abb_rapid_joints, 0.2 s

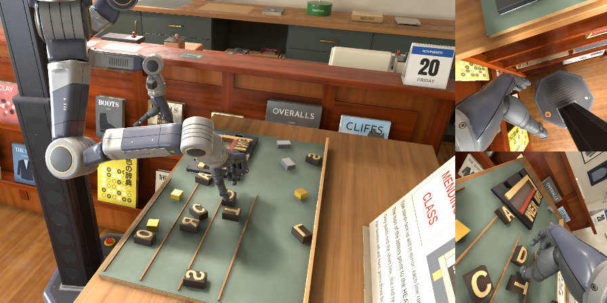R joints 70 27 -60 90 61 -85 -86, 461 -264 56, 26 -4 -96, 24 97 3, 32, tips 15 14 124, 15 79 125, 7 43 74, -10 40 66, -21 39 59. L joints 20 -42 -15 125 -1 -80 1, 164 126 -9, -52 -22 -82, -84 -4 54, 96, tips 15 12 123, 21 -106 124, 4 -106 125, -13 -107 122, -28 -104 102. Torso joints 671. Base. Camera 492 -1079 645, -4 86 -51, 100 6 3
T_ROB_R: MoveAbsJ [70.4,27.5,-59.6,89.7,61.1,-84.7,-86.4], vmax, fine, tool0;
T_ROB_R: g_MoveTo 32.1;
T_ROB_R: Set_thumb [14.9,14.2,124.5];
T_ROB_R: Set_index [15.3,79.1,125.0];
T_ROB_R: Set_middle [6.6,43.5,73.9];
T_ROB_R: Set_ring [-9.7,39.7,65.7];
T_ROB_R: Set_little [-21.2,38.9,59.2];
T_ROB_L: MoveAbsJ [19.7,-42.2,-15.3,125.1,-0.5,-80.1,0.5], vmax, fine, tool0;
T_ROB_L: g_MoveTo 96.0;
T_ROB_L: Set_thumb [15.1,12.0,123.1];
T_ROB_L: Set_index [21.1,-105.7,124.2];
T_ROB_L: Set_middle [4.0,-106.2,125.3];
T_ROB_L: Set_ring [-12.5,-106.9,121.5];
T_ROB_L: Set_little [-28.1,-104.4,102.2];
Set_torso [671.0];
Set_base [0.0,0.0,0.0];

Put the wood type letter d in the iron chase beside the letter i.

T_ROB_R: MoveAbsJ [70.7,27.1,-59.9,88.6,61.3,-84.8,-88.5], vmax, fine, tool0;
T_ROB_R: Set_thumb [15.0,14.1,124.5];
T_ROB_R: Set_index [15.3,79.4,125.5];
T_ROB_R: Set_middle [6.6,43.5,74.0];
T_ROB_R: Set_ring [-9.7,39.7,65.5];
T_ROB_R: Set_little [-21.0,38.9,58.9];
Set_base [0.1,0.0,0.0];
